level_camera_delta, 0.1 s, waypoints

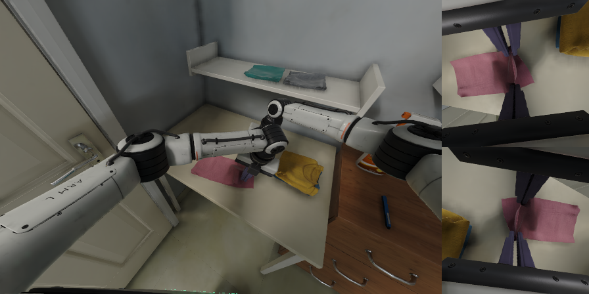R 133 509 417, -23 97 -5, -92 -20 35, 8. L 95 509 326, -15 97 18, 91 20 -35, 2. Base. Head 3 46. Camera 1375, 0 72 70, 100 0 0

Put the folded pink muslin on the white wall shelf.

R502504500499498504497 L505510500497496496499 B500500500 E500500
